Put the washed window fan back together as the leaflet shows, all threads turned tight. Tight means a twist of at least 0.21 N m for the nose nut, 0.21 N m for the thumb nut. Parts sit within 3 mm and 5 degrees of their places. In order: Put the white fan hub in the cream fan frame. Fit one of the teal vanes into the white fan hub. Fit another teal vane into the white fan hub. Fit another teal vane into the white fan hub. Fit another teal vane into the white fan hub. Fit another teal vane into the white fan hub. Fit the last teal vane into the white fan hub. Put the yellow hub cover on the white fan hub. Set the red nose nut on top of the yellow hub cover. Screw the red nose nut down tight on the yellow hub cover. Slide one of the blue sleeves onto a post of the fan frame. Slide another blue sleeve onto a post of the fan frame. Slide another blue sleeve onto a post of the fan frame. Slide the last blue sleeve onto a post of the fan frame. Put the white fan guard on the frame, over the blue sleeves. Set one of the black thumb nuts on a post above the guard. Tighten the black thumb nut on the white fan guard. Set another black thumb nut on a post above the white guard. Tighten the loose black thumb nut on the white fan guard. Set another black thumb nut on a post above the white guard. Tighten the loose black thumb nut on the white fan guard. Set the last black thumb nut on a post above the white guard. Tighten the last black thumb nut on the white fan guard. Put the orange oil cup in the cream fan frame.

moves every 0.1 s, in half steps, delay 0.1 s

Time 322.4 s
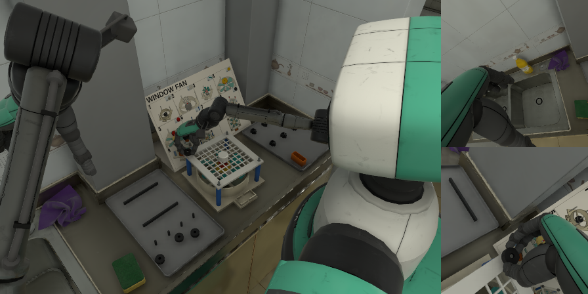C543 R474703460500600499413500549018t514530624i524564625m507564625r490540559l479540553e576650423 L444583334500600501587500451096t515512623i521394624m504394625r487393622l472396602e455591259

R499496502500568500500
R501496502500560500500t505533486r499501498l500501498
R501496502499558498500
R501496502499558498500
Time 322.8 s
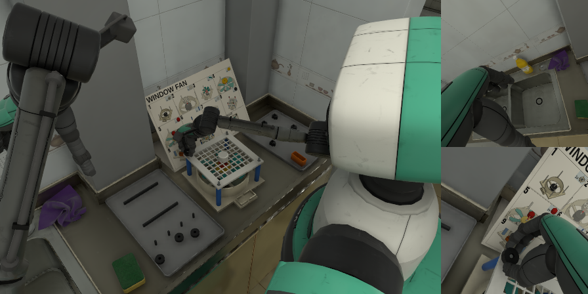C543 R474703460499600500447500585018t514530624i524563625m507564625r490541557l478541551e570655417 L443582334500600501587500451096t515512623i521394624m504394625r487393622l472396602e455591259

R501496502499558498500r500502499
R501496502499558498500
R501496502499554498500
R501496502499534498500
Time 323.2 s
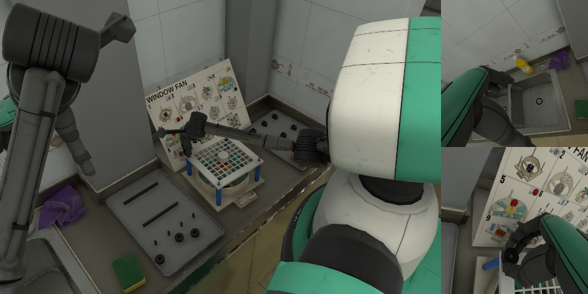C543 R474703460499600500481500598018t514530625i524563625m507564625r490543556l478542551e562656413 L443583334500600501587500451096t515512623i521394624m504394625r487393622l472396602e455591259

hold
R501496502500502500500
hold
R501496504500502500500
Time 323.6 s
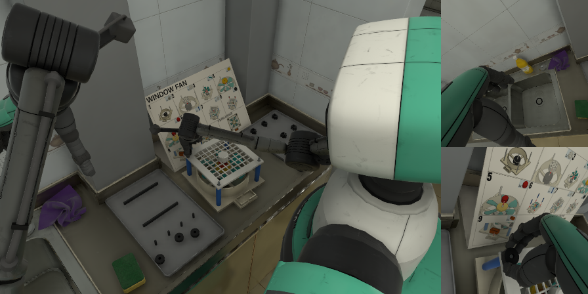C543 R473703460499600500496500600018t514530625i524563625m507564625r490543555l478542551e558656411 L443583334500600501587500451096t515512623i521394624m504394625r487393622l472396602e455591259

R501498504500512500500t507533485
R501498504499524498500
R501498502499528498500
R501498502500528500500
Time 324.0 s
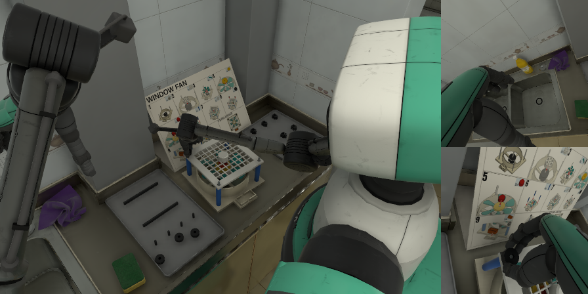C543 R473703460499600500505500600018t514529625i524563625m507563625r490543555l478542551e555656410 L443583334500600501587500451096t515512623i521394624m504394625r487393622l472396602e455591259

R501498502500528500500t507534486m499486494
R501498504499530498500
R501498502498530499500
R501498502498528499500
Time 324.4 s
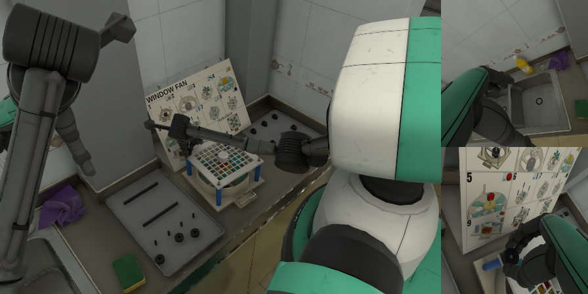C543 R473702460499600500528500596019t514529624i524562625m507563625r490543555l478542551e547654407 L443583334500600501587500451096t515512623i521394624m504394625r487393622l472396602e455591259

R502498501500518500500
R502498501
hold
Rt509535486
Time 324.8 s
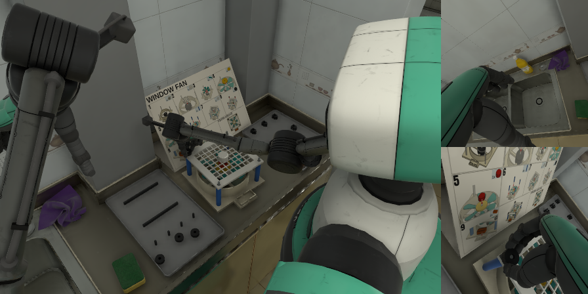C543 R473702460499600501538500592018t513529624i524562625m507564625r490543555l478542551e545653406 L443583334500600501587500451096t515512623i521394624m504394625r487393622l472396602e455591259

Rt507527491i497489496m499489496
R500500500t502509498i499496499m500496499
R498500501t500499500i500501500m500501500
R498500499498502499500m500501500
R499502498498498499500t501499500i500502500m500502500
R499502498500478500500t501499500i500502500m500502500
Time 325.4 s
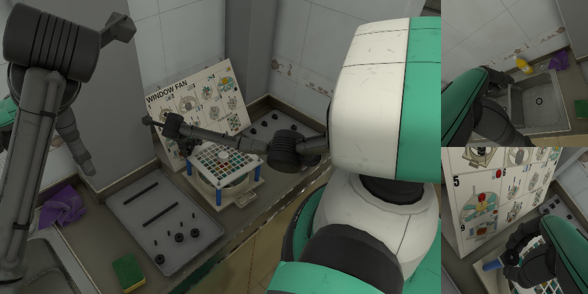C543 R473702460500600500539500592023t512527625i524564625m507566626r490543555l478542551e544652406 L444582334500600501587500451096t515512623i521394624m504394625r487393622l472396602e455591259

R500500500502454499500t501494500i500506500m500505500r500499501l500499501
R502498499500444500500t502496500m500506500r500499502
R502498499500446500500t502498500r500498506l500499504e559512524
R501500498501466502500m499500500r500499504l501499504
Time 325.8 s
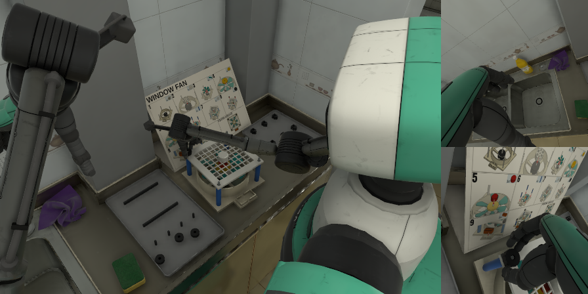C543 R473702460500600500513500599032t513522625i524569625m507570626r490542556l478541551e552655408 L443583334500600501587500451096t515512623i521394624m504394625r487393622l472396602e455591259

R499500498501486502500t501501500m500498500r500499507l501499506
Ri499500500
Rt500505500i499497500m500497500r500499505l500499504
Rt500507500i500495500m500494500
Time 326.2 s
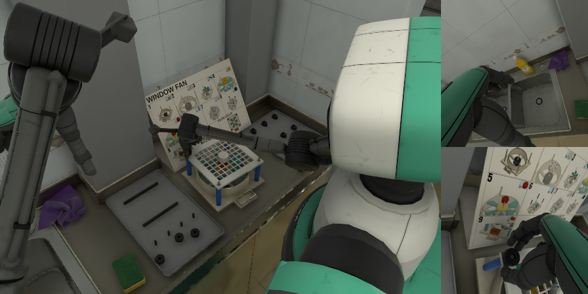C543 R473703460499600500497500600031t515523625i524570625m507570626r490541565l479540558e557656411 L443583334500600501587500451096t515512623i521394624m504394625r487393622l472396602e455591259

R502500501i500495500r500500501
Rt500506500i500495500m500494500
Rt500501499i500495500m500500499
Rt500503499i500499500m500498499
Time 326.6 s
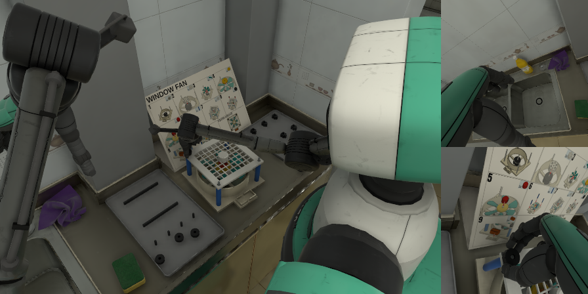C543 R473703460499600500497500600022t515527625i524564626m507566626r490540566l478539560e557656411 L443583334500600501587500451096t515512623i521394624m504394625r487393622l472396602e455591259

Rt501515496i499495498m499492497r500500499l501500499
Rt502527491i498490496m499487495r500500497l501500497
Ri498489496
R502498499499506498500t502526491m500487495r500500497l501500497
R502498501499514498500t502528489i498488496m499485494r500500497l501501497
